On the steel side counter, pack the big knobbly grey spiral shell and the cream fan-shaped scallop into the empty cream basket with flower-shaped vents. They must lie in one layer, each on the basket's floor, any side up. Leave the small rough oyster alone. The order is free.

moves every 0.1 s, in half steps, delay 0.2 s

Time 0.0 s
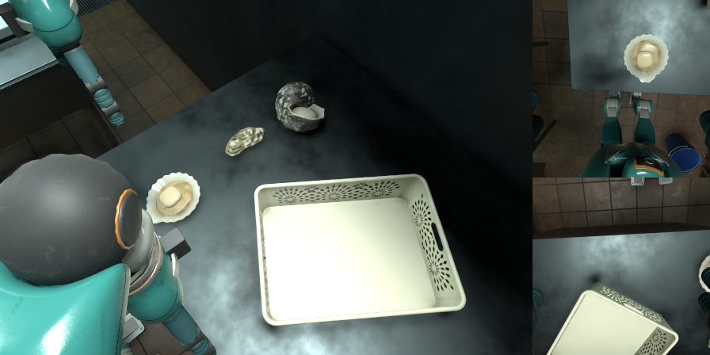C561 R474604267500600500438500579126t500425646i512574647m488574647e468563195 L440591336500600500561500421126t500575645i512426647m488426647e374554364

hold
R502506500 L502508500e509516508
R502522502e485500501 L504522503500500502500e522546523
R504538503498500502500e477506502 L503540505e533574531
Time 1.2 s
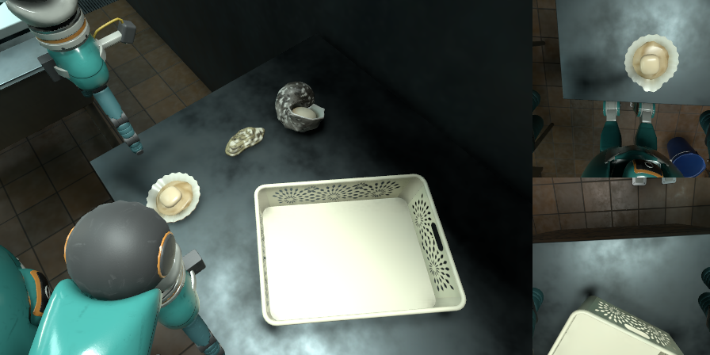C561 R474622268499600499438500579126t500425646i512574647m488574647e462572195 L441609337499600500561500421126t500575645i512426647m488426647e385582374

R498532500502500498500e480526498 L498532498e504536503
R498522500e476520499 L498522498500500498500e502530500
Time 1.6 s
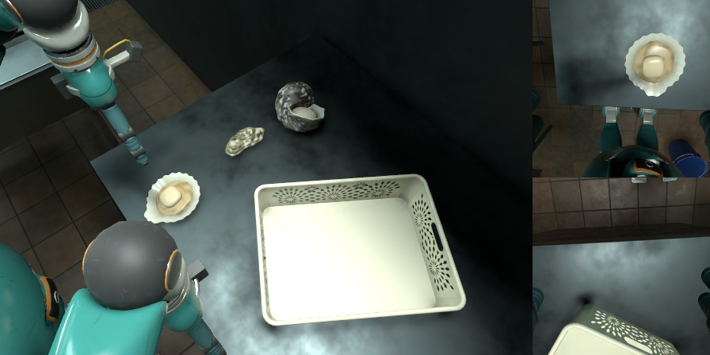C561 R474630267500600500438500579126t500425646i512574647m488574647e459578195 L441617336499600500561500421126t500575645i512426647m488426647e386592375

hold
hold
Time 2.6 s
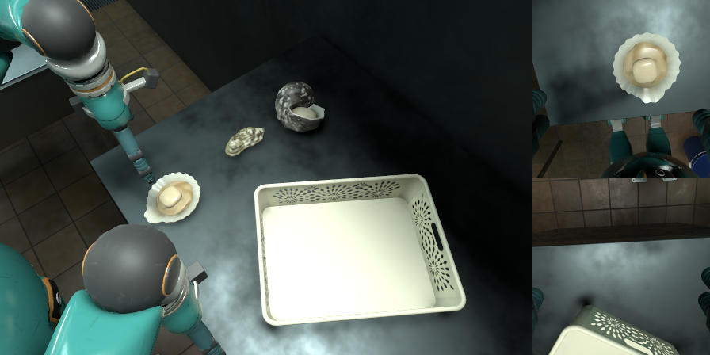C561 R474630267500600500438500579126t500425646i512574647m488574647e456578195 L445626333502600500545499410120t500568647i512431648m488431648e388595375

L530560483503534494500t500503499
L527566485501532494500
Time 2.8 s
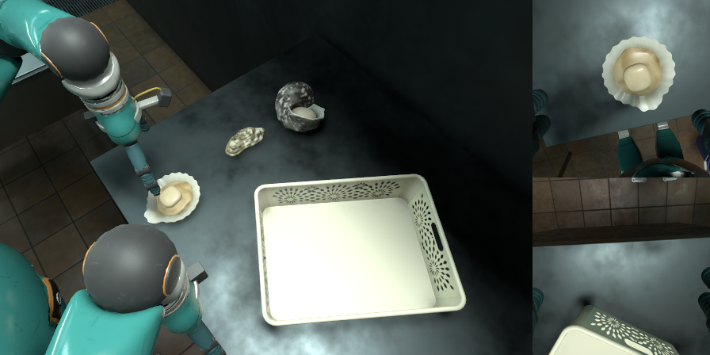C561 R474630267500600500438500579126t500425646i512574647m488574647e456578195 L448632331505600500532499405119t500568647i512432648m488432648e390598376

L521568488501528496500
L512558492502520498500e509524506
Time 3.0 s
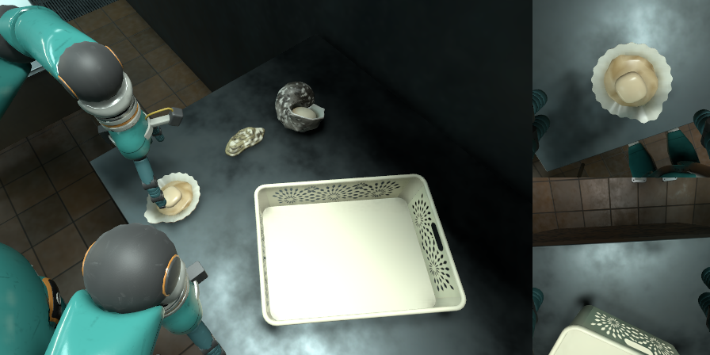C561 R474630267500600500438500579126t500425646i512574647m488574647e456578195 L452639329507600501520500402123t500571646i512431647m488431647e393602376

L503544494502510498500
L500522498500504498500
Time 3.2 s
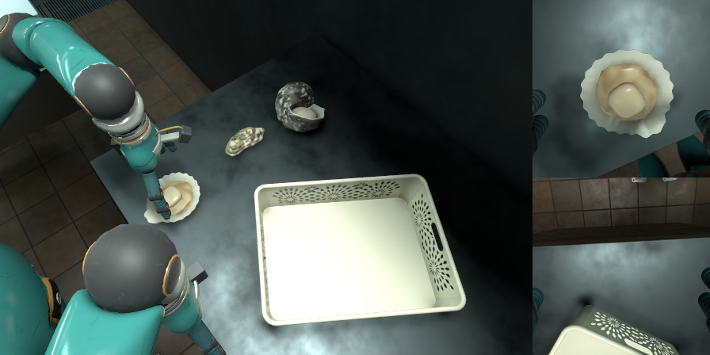C561 R474630267500600500438500579126t500425646i512574647m488574647e456578195 L454646328508600500510500400124t500572646i512430647m488430647e395606377

hold
L500500502
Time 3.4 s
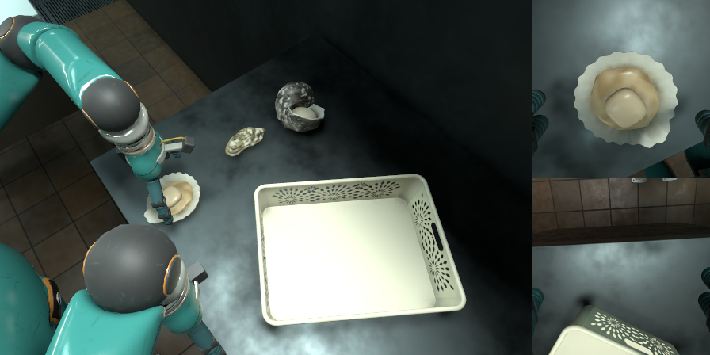C561 R474630267500600500438500579126t500425646i512574647m488574647e456578195 L454650327508600501507501400124t500572646i512430647m488430647e396608377

hold
L500502500
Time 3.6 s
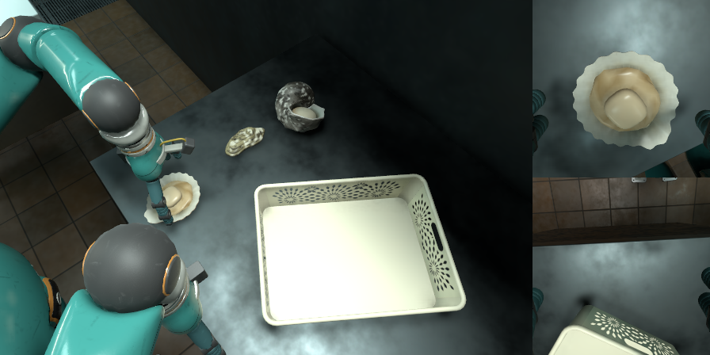C561 R474630267500600500438500579126t500425646i512574647m488574647e456578195 L454650328509600501507500400124t500572646i512430647m488430647e396608377

L499514496500498500500
L499528494
L499540494500498500500
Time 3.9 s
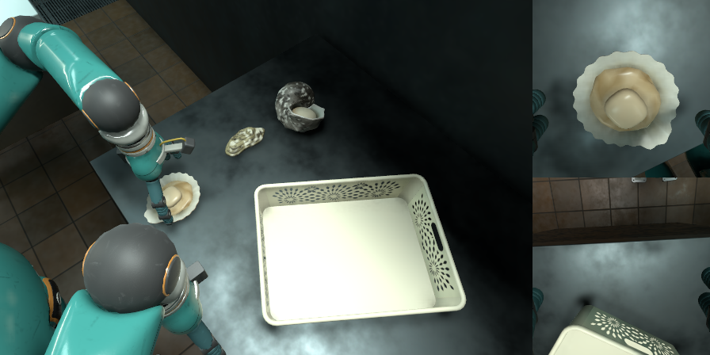C561 R474630267500600500438500579126t500425646i512574647m488574647e456578195 L454650328509600501507500400124t500572646i512430647m488430647e395608378

L497542495
L496534497
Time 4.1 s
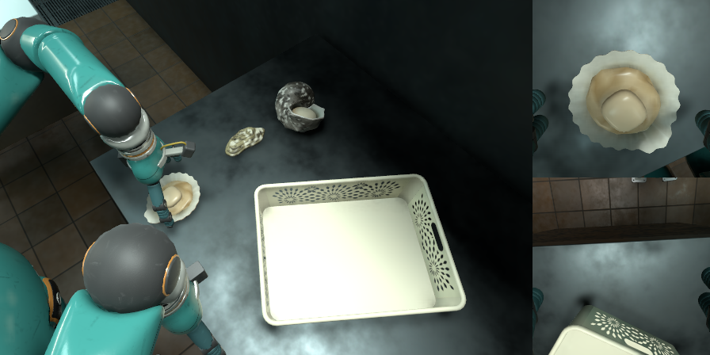C561 R474630267500600500438500579126t500425646i512574647m488574647e456578195 L454653327509600501508500400124t500572646i512430647m488430647e396609378

L498522500t500495500i500503500m500503500
L500512500t500494500i500504500m500504500
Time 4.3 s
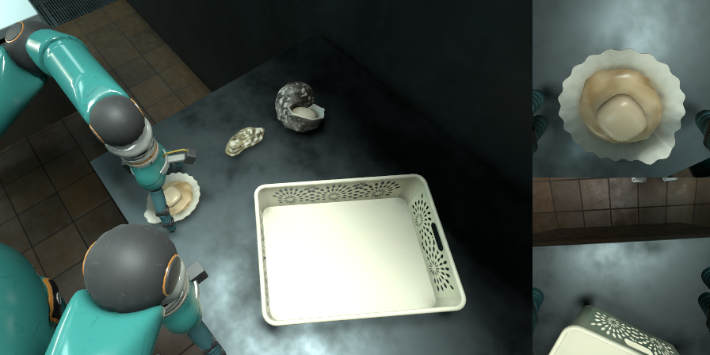C561 R474630267500600500438500579126t500425646i512574647m488574647e456578195 L453658326509600501508500400124t500572646i512430647m488430647e396612379

hold
L500502500t500497500i500503500m500504500
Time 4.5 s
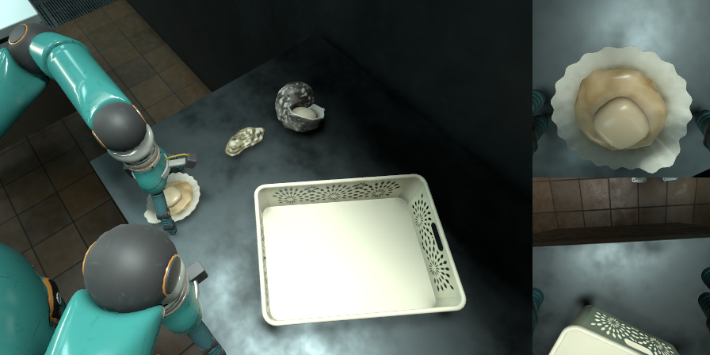C561 R474630267500600500438500579126t500425646i512574647m488574647e456578195 L453660326509600501508500400123t500571646i512431647m488431647e396613379

L500502500t500498500i500503500
L500504500t500498500i500503500m500504500
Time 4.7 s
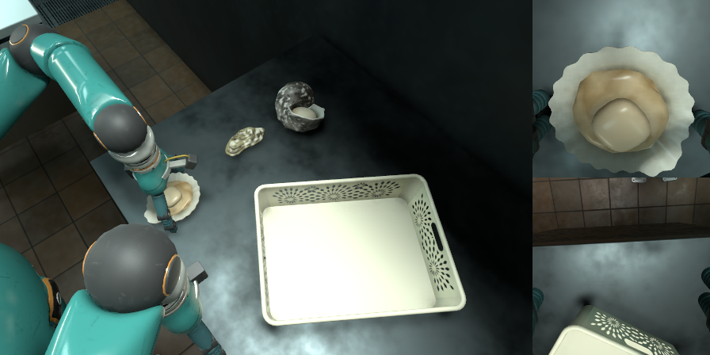C561 R474630267500600500438500579126t500425646i512574647m488574647e456578195 L453661326509600501508500400114t500565646i512434647m488434647e396613379

Lt500498500i500503500m500504500
L500506500t500497500i500503499m500505500
Li500503499m500506500
L500506500t500496500i500498500
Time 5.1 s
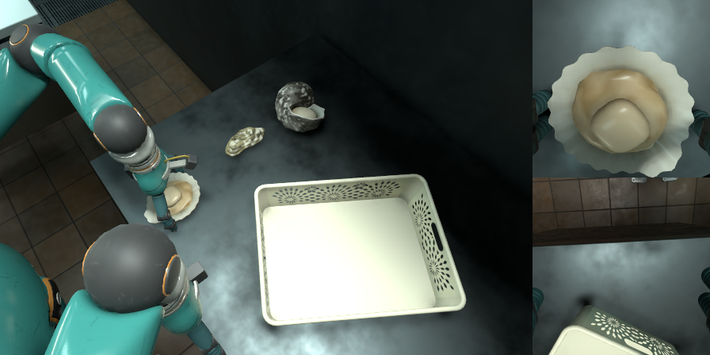C561 R474630267500600500438500579126t500425646i512574647m488574647e456578195 L453661326509600501508500400111t500564646i512437647m488435646e396613379

L500508500t500501500m500507501
Lm500508501
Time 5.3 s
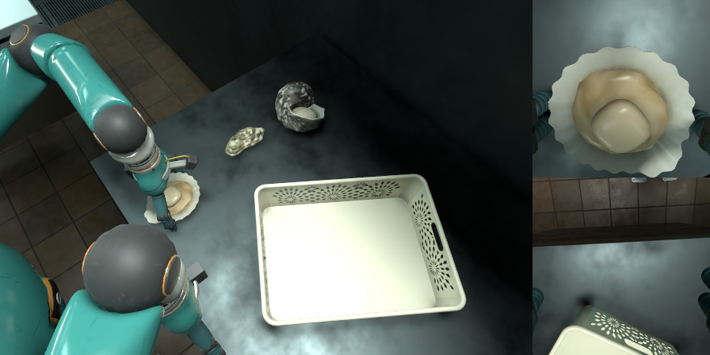C561 R473630267500600500438500579126t500425646i512574647m488574647e456578195 L453661326509600501508500400110t500564645i512439646m488435646e396613379

hold
L500502500m500509501
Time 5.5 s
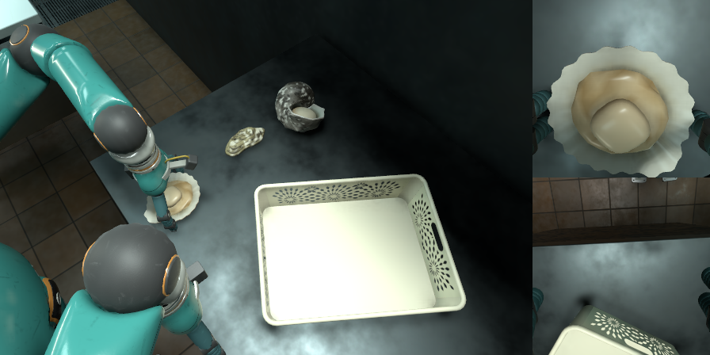C561 R473630267500600500438500579126t500425646i512574647m488574647e456578195 L453661326509600501508500400111t500564645i512436647m488436645e396614379

L500496498
L500482498t500499501i500499500m500504502
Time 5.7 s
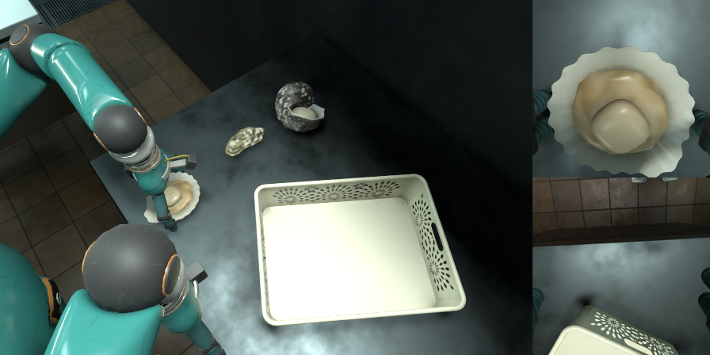C561 R473630267500600500438500579126t500425646i512574647m488574647e456578195 L453661327509600501508500400111t500565645i512436647m488437645e396614379

L500468500t500492502i500504501m500505502
L500456500t500486502i500508501m500508501
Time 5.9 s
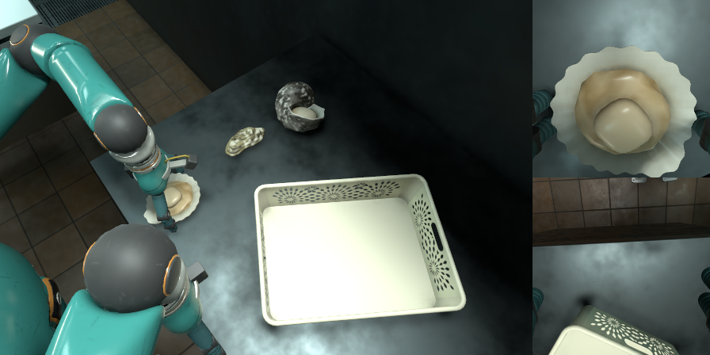C561 R474630267499600500438500579126t500425646i512574647m488574647e456578195 L453661326508600501508500400110t500566645i512436647m488441646e396613379

L500450500t500484502i500511502m500512501
L500454500i500509501
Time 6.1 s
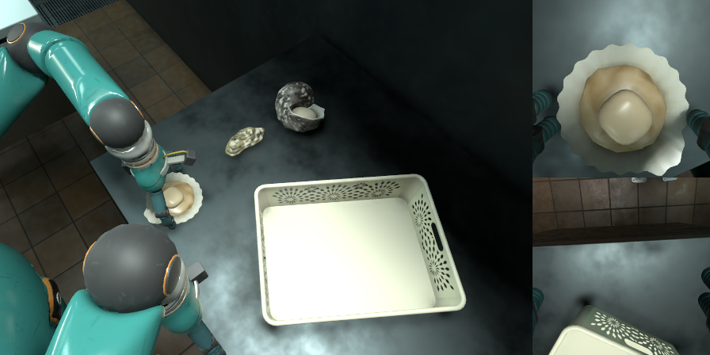C561 R474630267500600500438500579126t500425646i512574647m488574647e456578195 L453657326509600501508500400105t500562646i512437647m488443647e396612379

L500462500t500506498i500499498m500501499
L500478500t500506498i500499498m500503499
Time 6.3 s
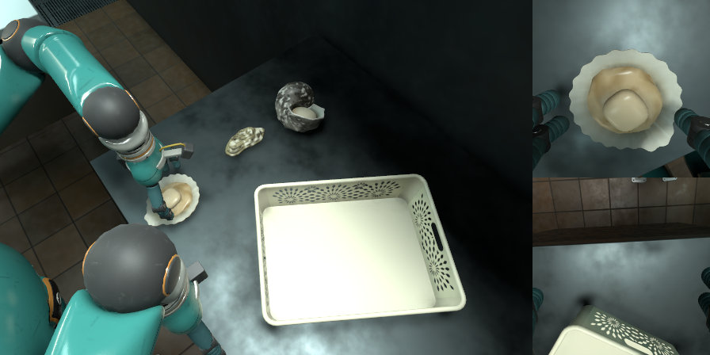C561 R474630267500600500438500579126t500425646i512574647m488574647e456578195 L453651326509600501508500400088t500552647i512444648m488450647e396610378

Lt500503498i500500498m500503499e496490497
Lt500496499i500504500m500505500
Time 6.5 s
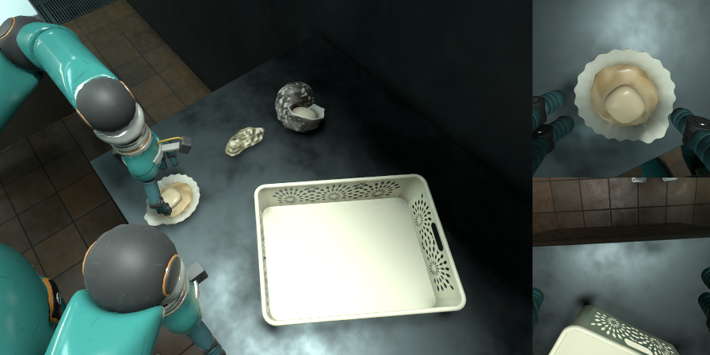C561 R474630267500600500438500579126t500425646i512574647m488574647e456578195 L453647326509600501508500400089t500554647i512445648m488451647e396608377

Lt500493500i500505500m500505500
L500500500t500494500i500505500m500505500
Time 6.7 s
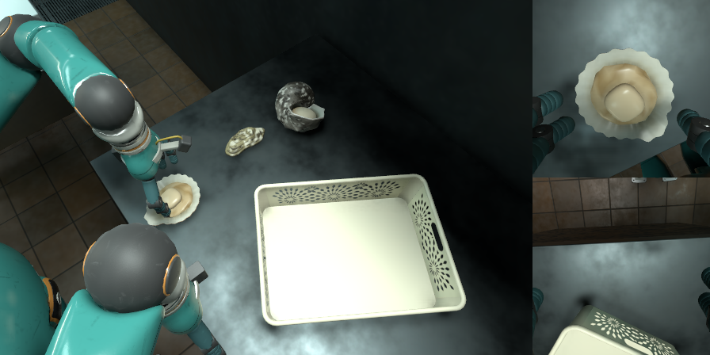C561 R474630267500600500438500579126t500425646i512574647m488574647e456578195 L453647326509600501508500400089t500555646i512445647m488454647e396607377

Li500505500m500505500
Li500505500m500505500
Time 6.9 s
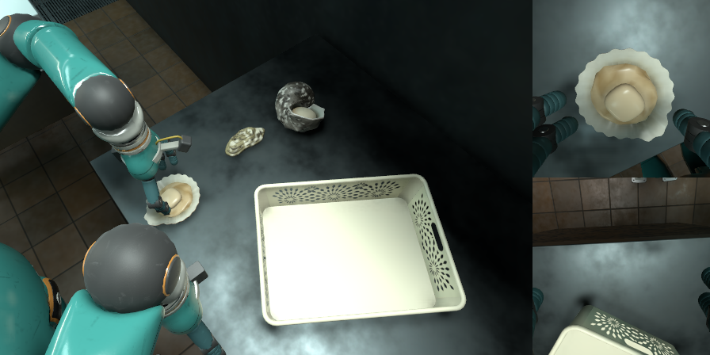C561 R474630267500600500438500579126t500425646i512574647m488574647e456578195 L453647326509600501508500400082t500551646i512448647m488456647e396606377

Lt500498500i500505500m500505500
Lt500497500i500505500m500505500
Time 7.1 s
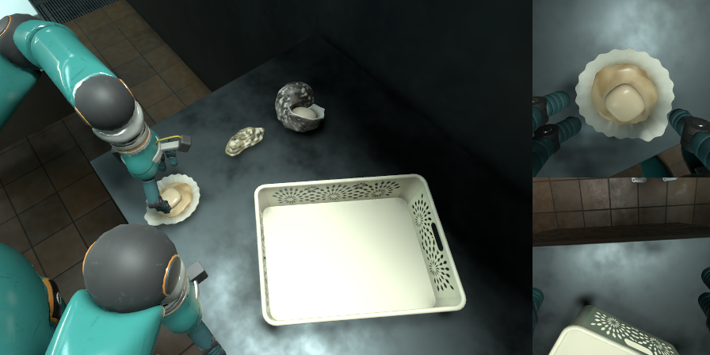C561 R474630267500600500438500579126t500425646i512574647m488574647e456578195 L453647326509600501508500400077t500549646i512451647m488459647e396606377

Lt500496500i500505500m500505500
Lt500496500i500505500m500505500
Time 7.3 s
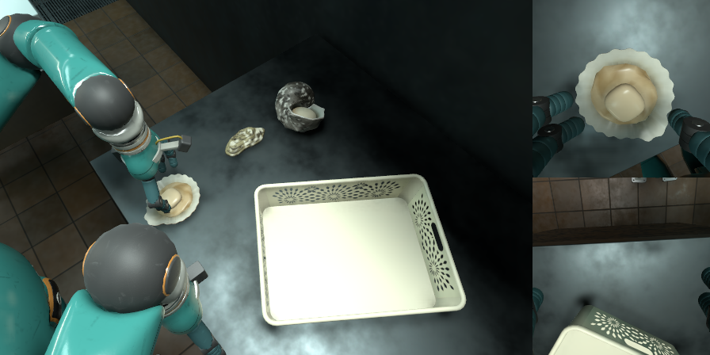C561 R474630267500600500438500579126t500425646i512574647m488574647e456578195 L453647326509600501508500400073t500548646i512454647m488462647e396606377

Lt500496500i500505500m500505500
Lt500495500i500505500m500505500
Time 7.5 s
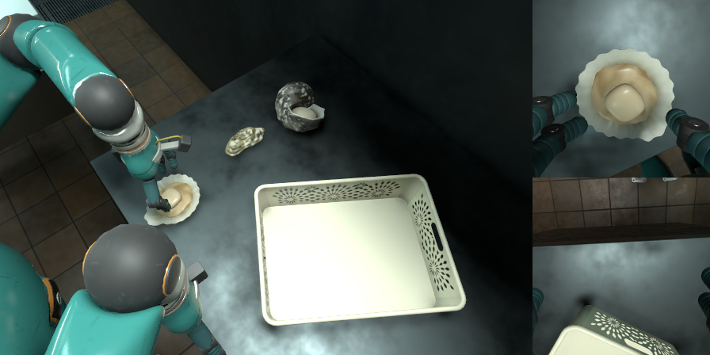C561 R474630267500600500438500579126t500425646i512574647m488574647e456578195 L453647326509600501508500400068t500546646i512456647m488465647e396606377

Lt500495500i500505500m500505500
Lt500495500i500505500m500505500
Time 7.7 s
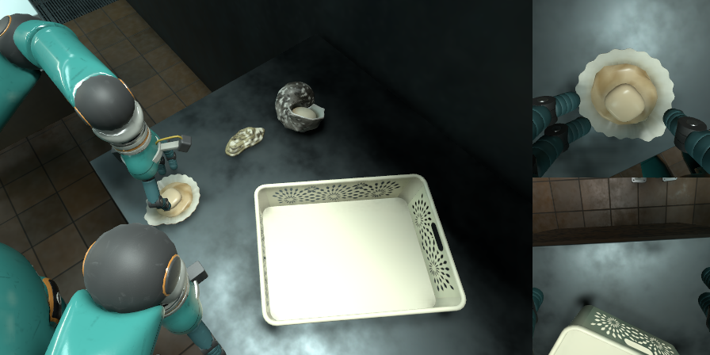C561 R474630267500600500438500579126t500425646i512574647m488574647e456578195 L453647326509600501508500400063t500543646i512459647m488467647e396606377

Lt500495500i500505500m500505500
Lt500495500i500505500m500505500
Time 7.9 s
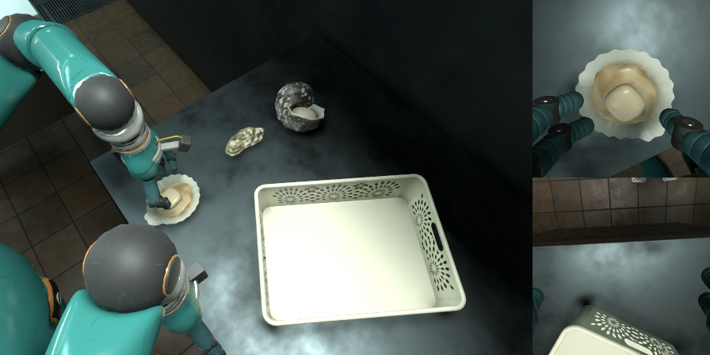C561 R474630267500600500438500579126t500425646i512574647m488574647e456578195 L453647326509600501508500400057t500540646i512462647m488470647e396606377

Lt500495500i500505500m500505500
Lt500495500i500505500m500505500
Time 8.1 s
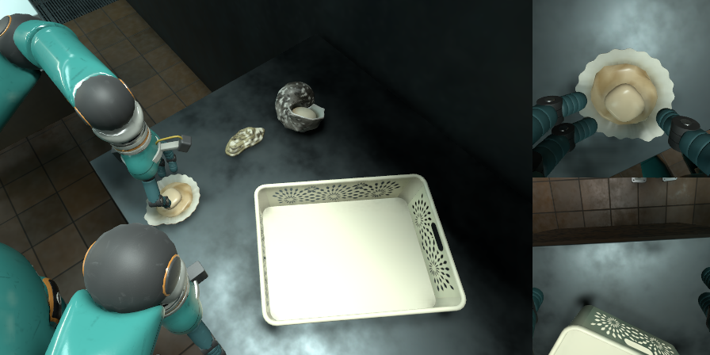C561 R474630267500600500438500579126t500425646i512574647m488574647e456578195 L453647326509600501508500400051t500537646i512465647m488473647e396606377

Lt500495500i500505500m500505500
Lt500495500i500505500m500505500
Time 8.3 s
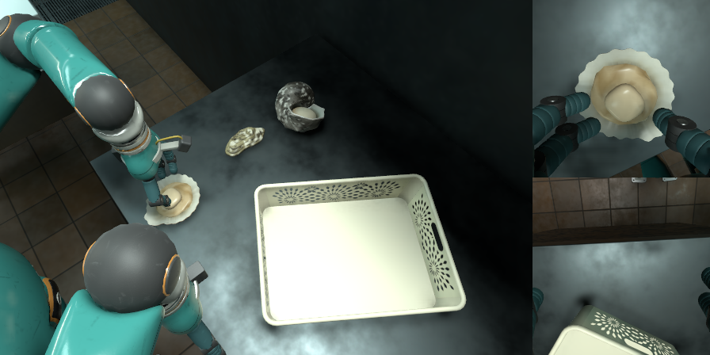C561 R474630267500600500438500579126t500425646i512574647m488574647e456578195 L453647326509600501508500400046t500534646i512467647m488476647e396606377

Lt500495500i500505500m500505500
Lt500495500i500505500m500505500
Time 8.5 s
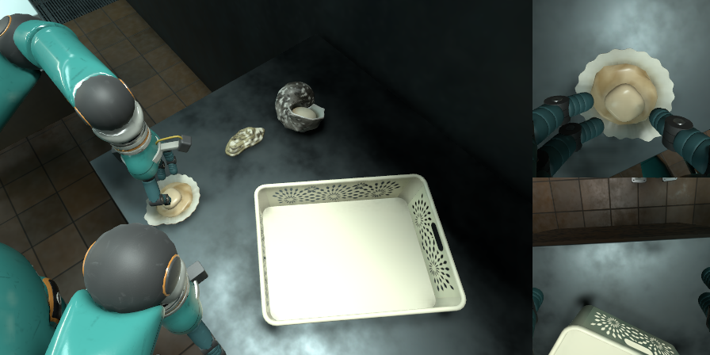C561 R474630267500600500438500579126t500425646i512574647m488574647e456578195 L453647326509600501508500400040t500532646i512470647m488479647e396606377

Lt500495500i500505500m500505500
Lt500495500i500505500m500505500
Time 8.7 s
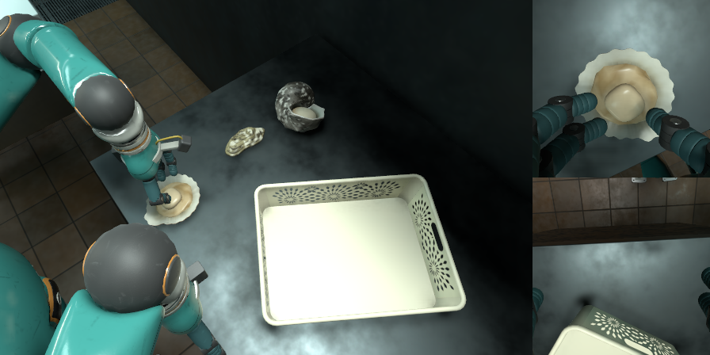C561 R474630267500600500438500579126t500425646i512574647m488574647e456578195 L453647326509600501508500400034t500529646i512473647m488482647e396606377

Lt500495500i500505500m500505500
Lt500495500i500505500m500505500
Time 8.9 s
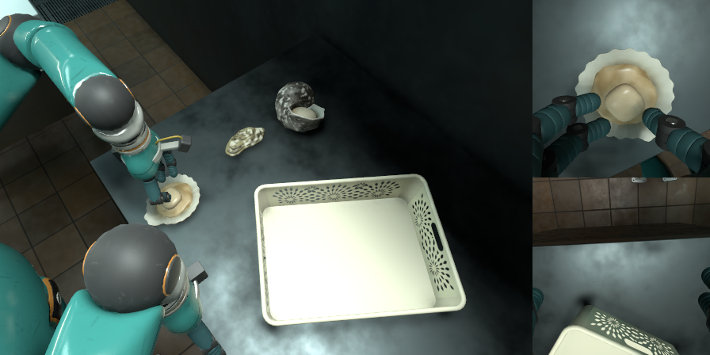C561 R474630267500600500438500579126t500425646i512574647m488574647e456578195 L453647326509600501508500400028t500526646i512476647m488484647e396606377

Lt500495500i500505500m500505500
Lt500495500i500505500m500505500
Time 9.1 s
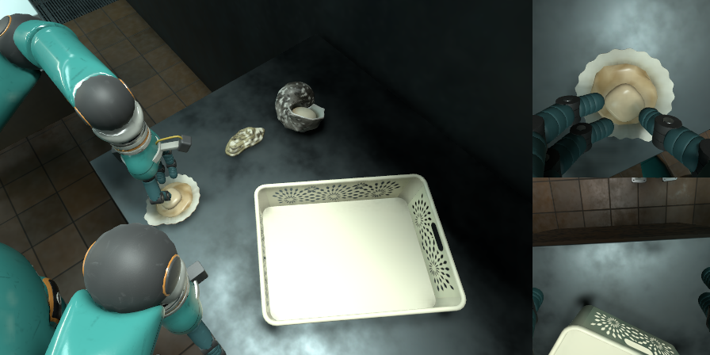C561 R474630267500600500438500579126t500425646i512574647m488574647e456578195 L453647326509600501508500400023t500523646i512479647m488487647e396606377

Lt500495500i500505500m500506500
Lt500495500i500505500m500505500
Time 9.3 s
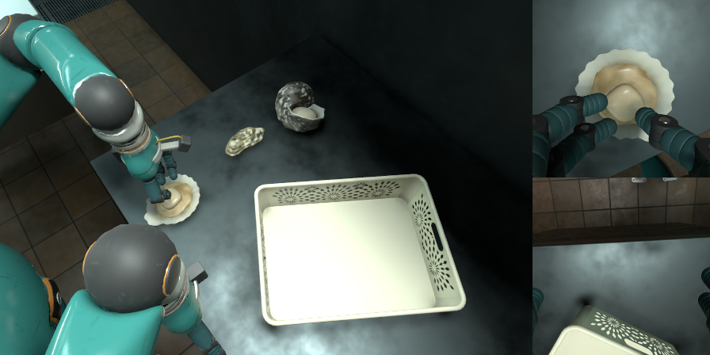C561 R474630267500600500438500579126t500425646i512574647m488574647e456578195 L453647326509600501508500400017t500520646i512482647m488490647e396606377

Lt500495500i500505500
Lt500495500i500505500
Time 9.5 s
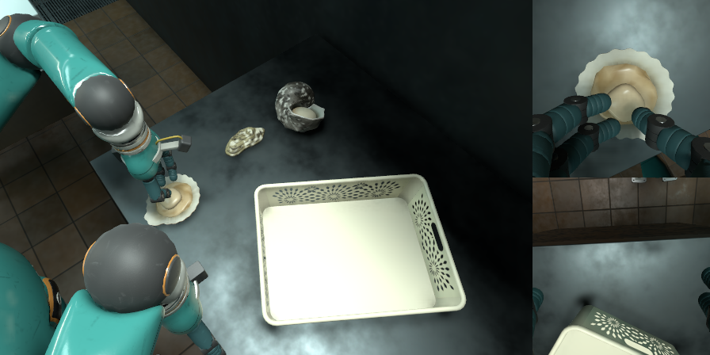C561 R474630267500600500438500579126t500425646i512574647m488574647e456578195 L453647326509600501508500400011t500517646i512484647m488493647e396606377

Lt500495500i500505500
Lt500502500i500499500m500491500
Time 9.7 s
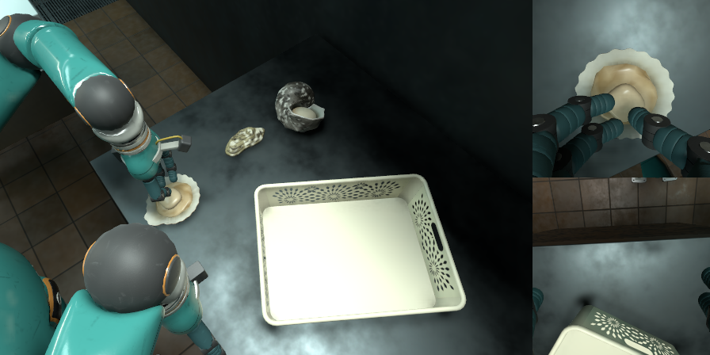C561 R474630267500600500438500579126t500425646i512574647m488574647e456578195 L453647326509600501508500400005t500514646i512487647m488495647e396606377

Lt500511500i500489500m500486500
Lt500519500i500480500m500481500
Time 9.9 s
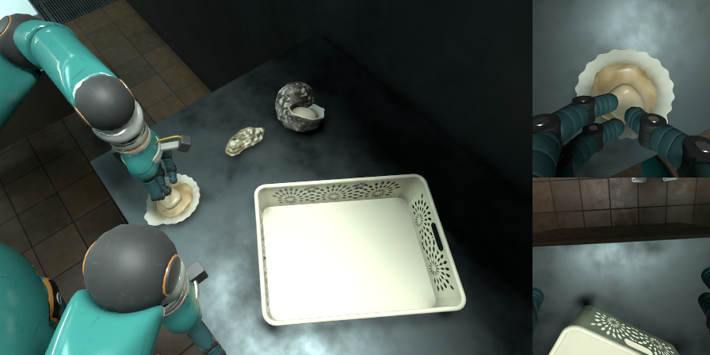C561 R474630267500600500438500579126t500425646i512574647m488574647e456578195 L453647326509600501508500400001t500511646i512490647m488495647e396606377

Lt500523500i500474500m500478500
Lt500526500i500479501m500475501
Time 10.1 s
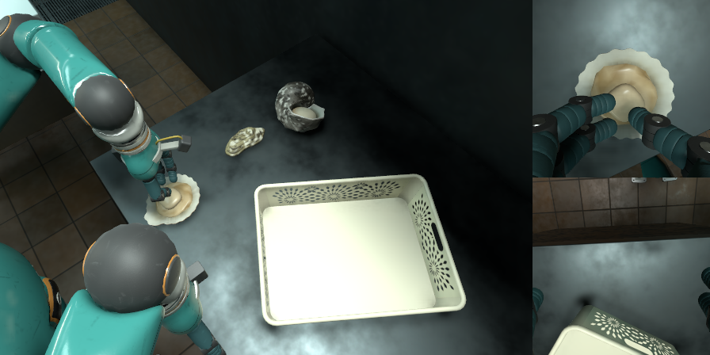C561 R474630267500600500438500579126t500425646i512574647m488574647e456578195 L453647326509600501508500400015t500517646i512484647m488487647e396606377

Lt500523500i500474500m500469500
Lt500530499i500473499m500475500
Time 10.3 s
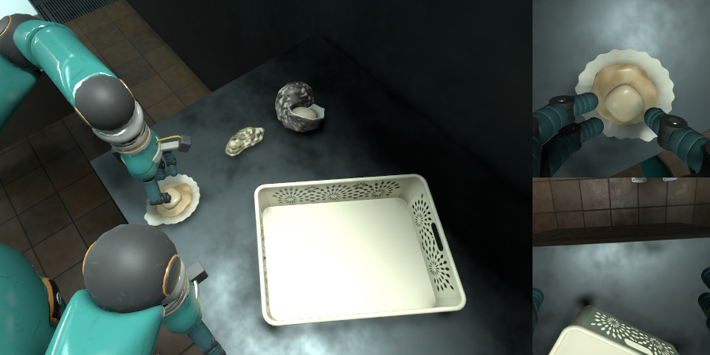C561 R474630267500600500438500579126t500425646i512574647m488574647e456578195 L453647326509600501508500400043t500532646i512469647m488474647e396606377

Lt500530499i500469499m500471499
Lt500524500i500476499m500477500
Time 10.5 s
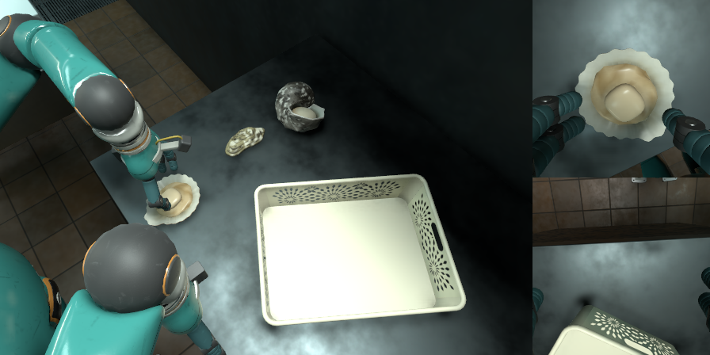C561 R474630267500600500438500579126t500425646i512574647m488574647e456578195 L453647326509600501508500400074t500547646i512455648m488456648e396606377

hold
Li500494499m500492499
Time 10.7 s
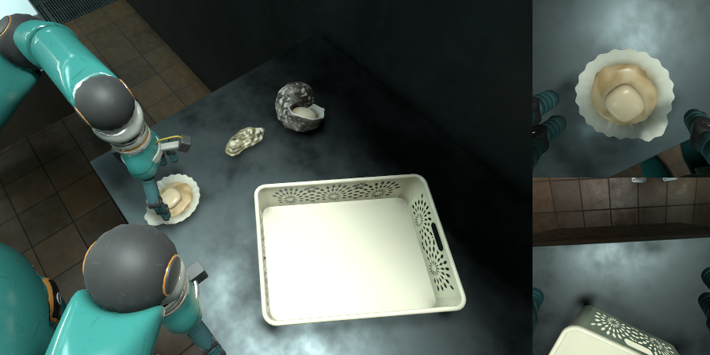C561 R474630267500600500438500579126t500425646i512574647m488574647e456578195 L453647326509600501508500400112t500567646i512436647m488440648e396606377

Lt500501499m500495499
L500502500t500497499i500503500m500500499
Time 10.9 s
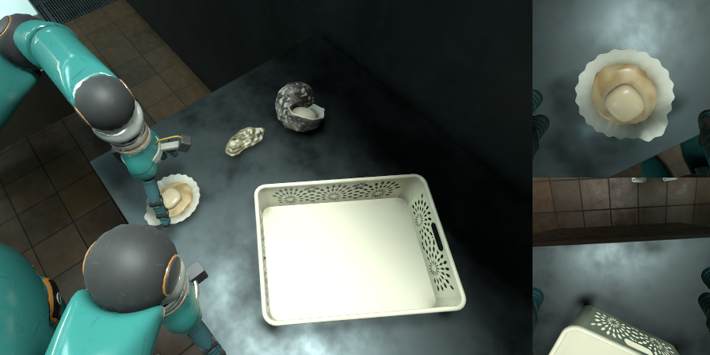C561 R474630267500600500438500579126t500425646i512574647m488574647e456578195 L453647326509600501508500400126t500575646i512427647m488430648e396606377

L500518498500498500500t500496501i500503502m500502501
L503536496500496500500t500498500i500502500m500502500
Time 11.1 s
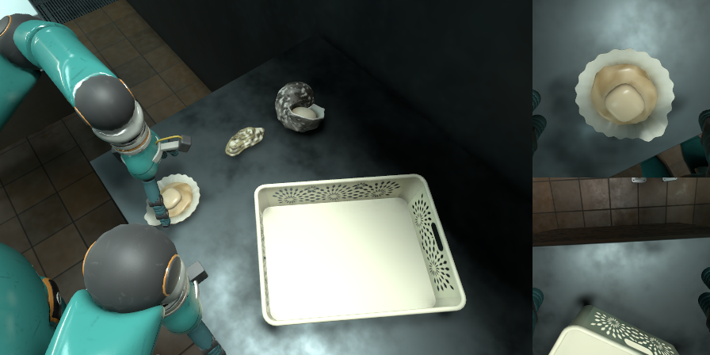C561 R474630267500600500438500579126t500425646i512574647m488574647e456578195 L453647326509600501508500400126t500575646i512426646m488427647e396606377

L503550496500496500500t500496501i500504501m500503501
L501554496t500500499i500501499m500500499
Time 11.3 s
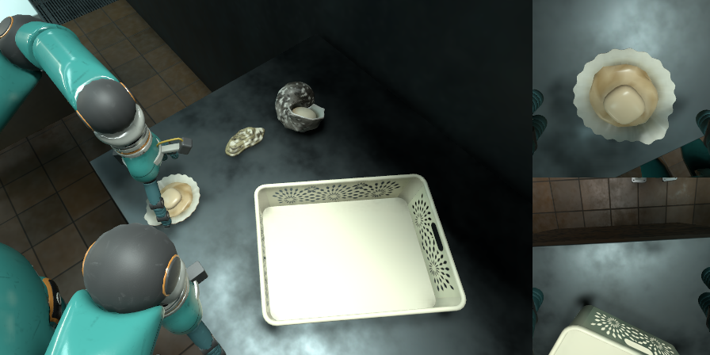C561 R474630267500600500438500579126t500425646i512574647m488574647e456578195 L453650326509600501509500400126t500572646i512428647m488429647e396607377

L498546498t500496501i500502501m500502501
L498530500t500499499i500501499m500501499
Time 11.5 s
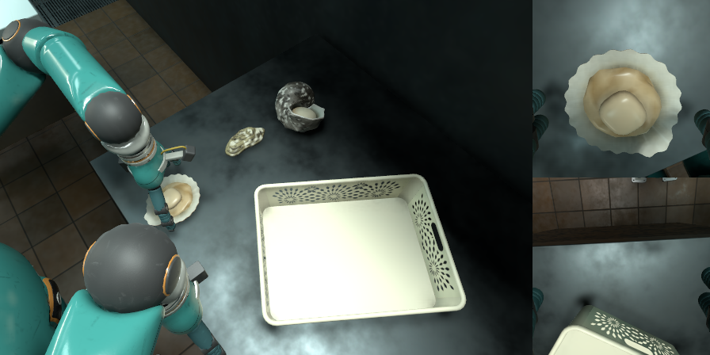C561 R474630267500600500438500579126t500425646i512574647m488574647e456578195 L453655326509600501511500401123t500570647i512431647m488430648e396610377

L500516500t500497499i500503499m500503499
L500506500t500498499
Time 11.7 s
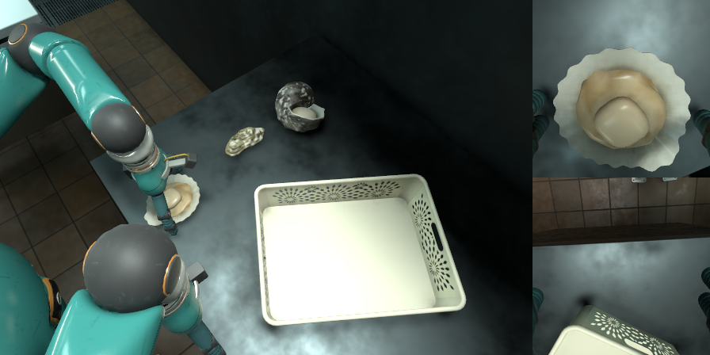C561 R474630267500600500438500579126t500425646i512574647m488574647e456578195 L453660325509600501511500401121t500569646i512431647m488431647e397612378

Lt500497500i500504500m500504500
L500504500t500497500i500505500m500506500
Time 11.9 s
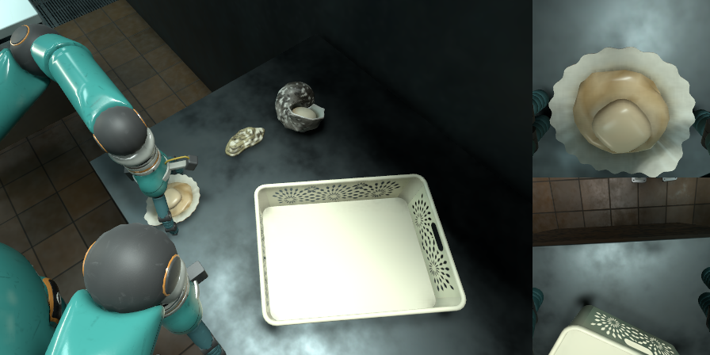C561 R474630267500600500438500579126t500425646i512574647m488574647e456578195 L453661325509600501511500401118t500568646i512433647m488432647e397613379

Lt500496500i500505500
Li500505500m500506501
L500506500t500496500i500505500m500507501
Lt500496500i500501500m500508501
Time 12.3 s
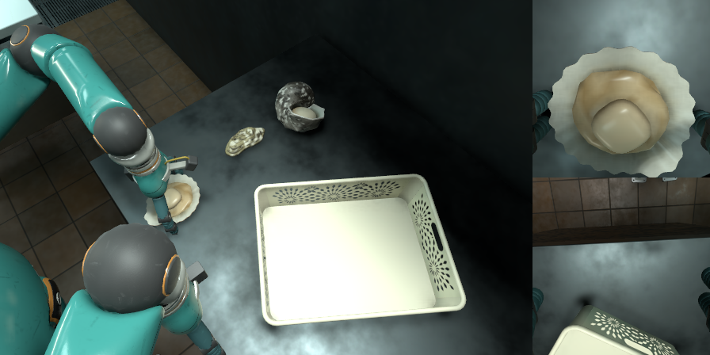C561 R474630267500600500438500579126t500425646i512574647m488574647e456578195 L453661325509600501511500401111t500565645i512439647m488435646e397613379

L500508500t500501500i500499500
Lm500508501
L500508500t500501501m500509501
hold
